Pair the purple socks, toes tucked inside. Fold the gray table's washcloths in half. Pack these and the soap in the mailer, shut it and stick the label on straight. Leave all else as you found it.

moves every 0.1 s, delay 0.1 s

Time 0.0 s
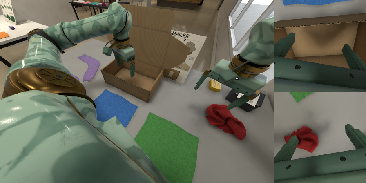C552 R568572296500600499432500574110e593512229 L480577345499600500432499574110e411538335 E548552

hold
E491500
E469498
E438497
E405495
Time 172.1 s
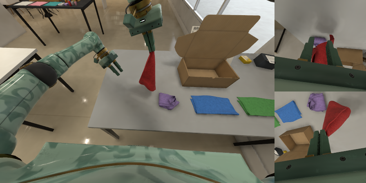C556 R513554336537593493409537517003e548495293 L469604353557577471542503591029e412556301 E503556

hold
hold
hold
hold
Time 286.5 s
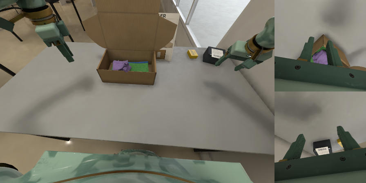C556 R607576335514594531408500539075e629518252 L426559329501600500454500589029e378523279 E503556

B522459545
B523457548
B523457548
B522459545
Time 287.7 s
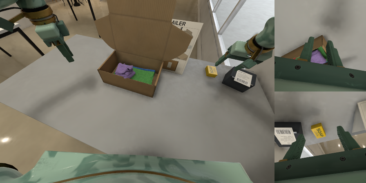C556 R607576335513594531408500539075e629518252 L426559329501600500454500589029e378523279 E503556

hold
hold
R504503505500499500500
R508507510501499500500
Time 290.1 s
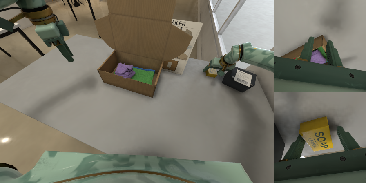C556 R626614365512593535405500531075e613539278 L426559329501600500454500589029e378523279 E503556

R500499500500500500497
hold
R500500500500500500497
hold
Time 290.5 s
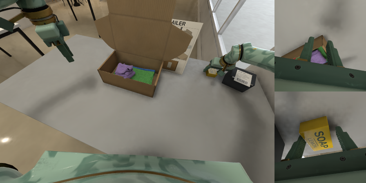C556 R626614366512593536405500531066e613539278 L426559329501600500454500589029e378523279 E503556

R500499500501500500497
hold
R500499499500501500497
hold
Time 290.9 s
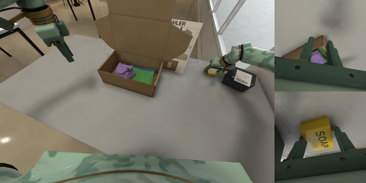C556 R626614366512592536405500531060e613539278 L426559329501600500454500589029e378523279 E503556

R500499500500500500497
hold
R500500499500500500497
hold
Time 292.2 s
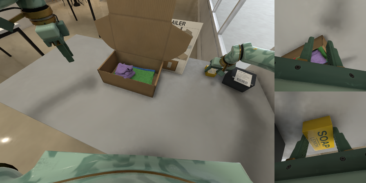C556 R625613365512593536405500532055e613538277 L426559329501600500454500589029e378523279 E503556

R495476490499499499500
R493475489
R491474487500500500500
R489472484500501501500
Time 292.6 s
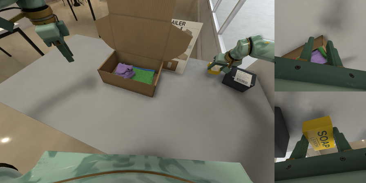C556 R623603361512593536405501531055e618531272 L426559329501600500454500589029e378523279 E503556

R486470482
R482470480500501500500
R478471479500502500500e508482483
R476472478
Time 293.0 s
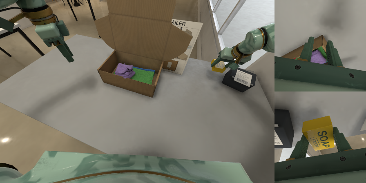C556 R617591353513593536405500532055e623524264 L426559329501600500454500589029e378523279 E503556

R474475478499501500500
R470481478
R466484478
R461485478
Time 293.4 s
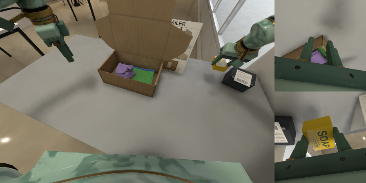C556 R606581344513593535406501534055e626518258 L426559329501600500454500589029e378523279 E503556

R457486479499500501500
R452488480
R450490483
R449493487
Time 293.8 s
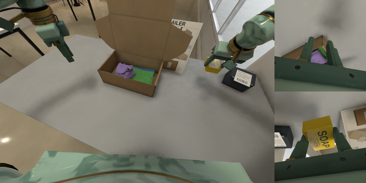C556 R587575335513593535406500534055e624515259 L426559329501600500454500589029e378523279 E503556

R449495491499500501500
R450497497
R451499501499500501500e470487530
R451500503e467489530
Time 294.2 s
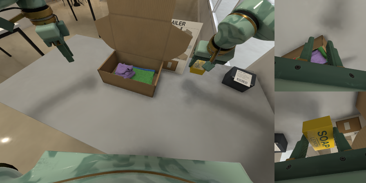C556 R565573331513593534406501534055e616510269 L426559329500600500454500589029e378523279 E503556

R450501505
R449501507499500501500
R451501509
R453501511
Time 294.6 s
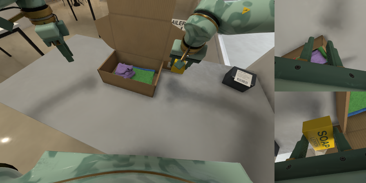C556 R544573333513594532406501535055e599506283 L426559329500600500454500589029e378523279 E503556

R455502512500499501500
R456506515499499501500
R457510518499500501500
R461515519499500501500
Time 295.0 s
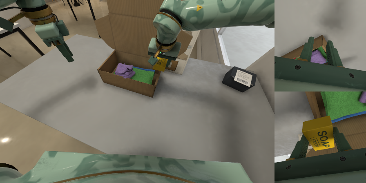C556 R523575339513594531406501535055e581507292 L426559329500600500454500589029e378523279 E503556

R467518518499499501500
R478520514499499501500
R489521509
R497523507500500501500
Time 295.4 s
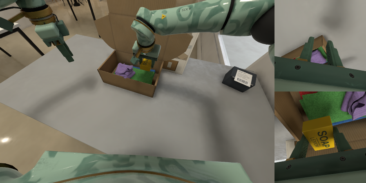C556 R509583346512595528406501535055e566514298 L426559329501600500454500589029e378523279 E503556

R500526506500500501500
R501527505
R501526504
R501524504500500501500
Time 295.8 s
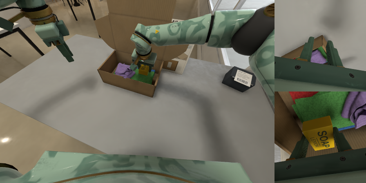C556 R508595349511595528406501535055e563521300 L426559329501600500454500589029e378523279 E503556

R502521503
R501512501
R500502500500500500500
hold
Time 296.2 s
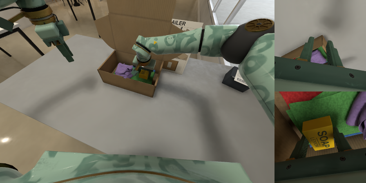C556 R509604350510596528406500535055e562527300 L426559329501600500454500589029e378523279 E503556

hold
R500500499
R500501499
R500503500
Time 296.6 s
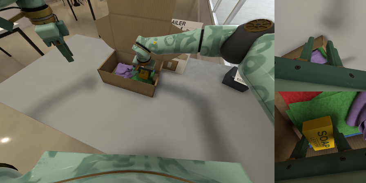C556 R509604350510596527406500535055e562527301 L426559329501600500454500589029e378523279 E503556

R500504500
R500504500
R500503500
R500504500
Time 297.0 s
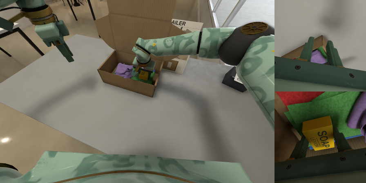C556 R509606350510596527406500535055e562528301 L426559329501600500454500589029e378523279 E503556

R500504500
R500504500
R501504500
R501504500
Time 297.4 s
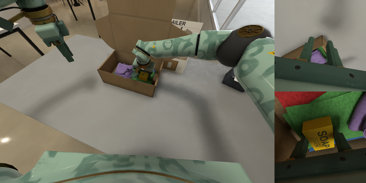C556 R509608351510596527406500535055e562530301 L426559329501600500454500589029e378523279 E503556

R500504500
R500498499
hold
hold
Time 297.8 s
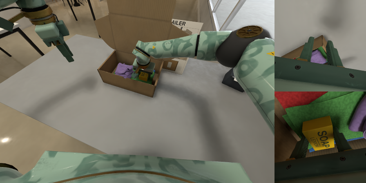C556 R509608351510596528406500535055e562530301 L426559329501600500454500589029e378523279 E503556

R500500500
hold
hold
R500500500500500500514
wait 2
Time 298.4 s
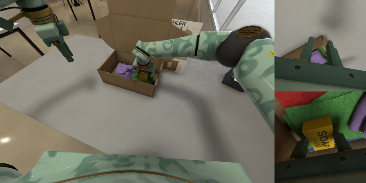C556 R509608351510596528406500535067e561530301 L426559329501600500454500589029e378523279 E503556

hold
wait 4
R501499499
R500492498
R499482497499500500500
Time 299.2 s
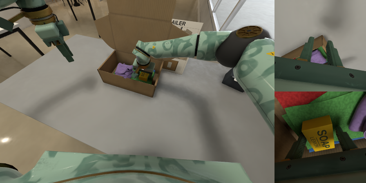C556 R509608351510596528406500535069e562530301 L426559329501600500454500589029e378523279 E503556

R499475496498500501500
R499471496498501501500
R499468495498502501500
R499464493497503501500
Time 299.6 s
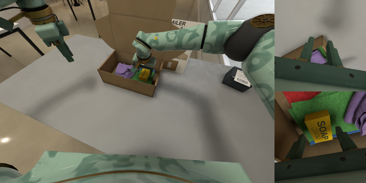C556 R508598349509596526406500535069e563524300 L426559329501600500454500589029e378523279 E503556

R500462492497505501500
R501463491497506501497
R504465489496509502500
R508468486496513502497
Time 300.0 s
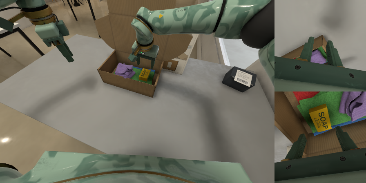C556 R508582346509597521409500541067e564514298 L426559329501600500454500589029e378523279 E503556

R514470484496516502496
R519471483497517502500
R523474484497518502497
R525477485496518503500
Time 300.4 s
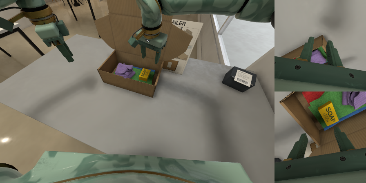C556 R514569340510598514421499561062e570506295 L426559329501600500454500589029e378523279 E503556

R526479487497518503500
R526480489498518502497
R527482490498518502500
R528484489497517503497
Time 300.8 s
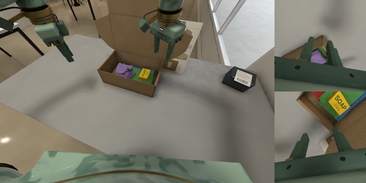C556 R525559334509599508440499580056e581501290 L426559329501600500454500589029e378523279 E503556

R528485489498517503500
R528487490498517502497
R527488491498516502500
R525489492499515502500
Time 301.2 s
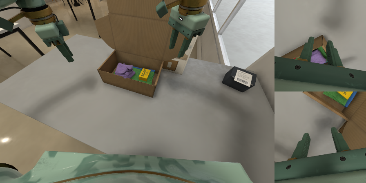C556 R537552330506600503464500593050e591499284 L426559329501600500454500589029e378523279 E503556

R525491493499514502500
R524492495499514502500
R522493496499513502500
R521494497500512501500
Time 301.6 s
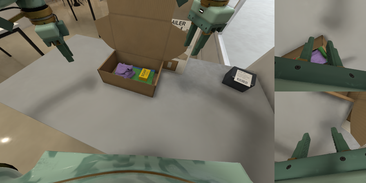C556 R548548327503600500485500599050e600499278 L426559329501600500454500589029e378523279 E503556

R519495498500510501500
R517496498500509501500
R511498499500506501500
R505499499
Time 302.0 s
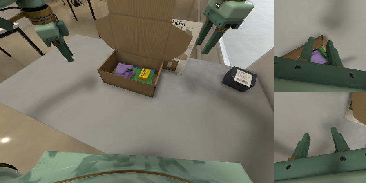C556 R557546326500600500502500600050e606499274 L426559329501600500454500589029e378523279 E503556

hold
hold
hold
B500504497
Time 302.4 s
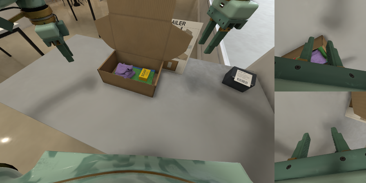C556 R558546326500600500504500600050e607499273 L426559329501600500454500589029e378523279 E503556

B502513491
R498499500 B504525482
B505536475
B506545469
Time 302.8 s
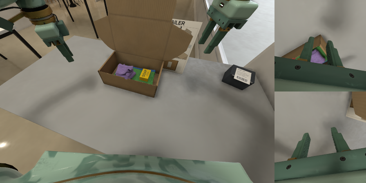C556 R558546327500600500504500600050e608499274 L426558329500600500454500589029e379523277 E503556

B507551463
B508555460
B509558459
B509557459
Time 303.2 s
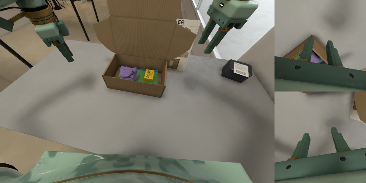C556 R558546327500600500504500600050e609499275 L426558329500600500454500589029e380523277 E503556

B508554462
B507548467
B505539472
B504529479
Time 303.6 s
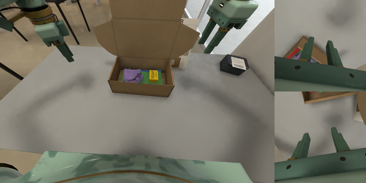C556 R558546326500600500504500600050e609499274 L426559329501600500454501589029e380523277 E503556

B502518488
hold
hold
hold
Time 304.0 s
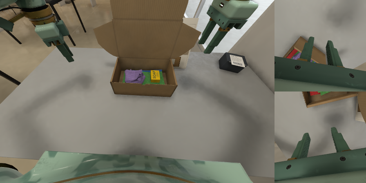C556 R558546326500600500504500600050e607499273 L426559329501600500454501589029e378523279 E503556

hold
hold
hold
hold
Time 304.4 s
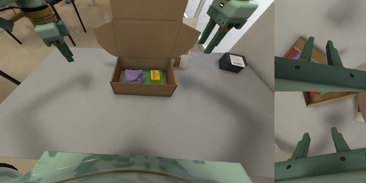C556 R558546326500600500504500600050e607499273 L426559329501600500454500589029e378523279 E503556

R502497504500501502500 L502493506501502496503
R504495510501502503500 L504487514502505492507
R506495514501503504500 L506484519503507490500
R507494517500503505500 L508482523504508489504
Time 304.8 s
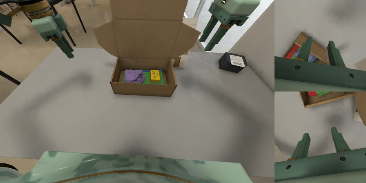C556 R559545330497600501506499600050e607500274 L427555333508600501459502591036e378524280 E503556

R507494521501503506500 L510481526504508487500
R508494524501504507500 L511482528504509486505
R509494525501504507500 L512484531505510485500
R510495527501504506500 L512486533505509485503
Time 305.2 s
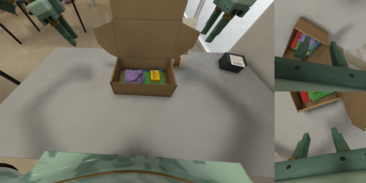C556 R563542340487599501511500599050e605501276 L432547345529596504472504596045e383524285 E503556

R511496529501504506500 L513488533505509485500
R511497529501504506500 L514491533505509486500
R510498528502504505500 L513494531504507488500
R508501526502503504500 L512498527503505490500
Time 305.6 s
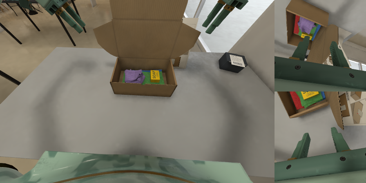C556 R567541352478597503517501599050e599503281 L437542360549587505487502599048e393526293 E503556

R505506522 L510506521503504494500
R502510517500501501500 L507512516502502497500
R500507509 L504508508
R500502502 L501502502
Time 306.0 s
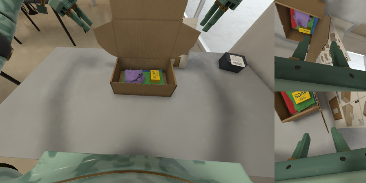C556 R569544361474597504520501598050e591506288 L441546368557582504492501600048e404527299 E503556

L500499499501500500500
R500499499501500500500
hold
hold
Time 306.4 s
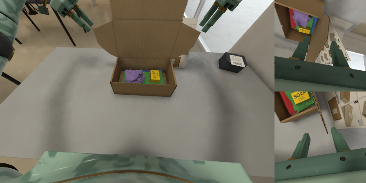C556 R569544362474597505520500598050e590506288 L441546369557582504492500600048e404527299 E503556

R499505500 L503504500
R497511501 L506508501
R496515502500499500500 L509512502500501500500
R496516502 L510513501
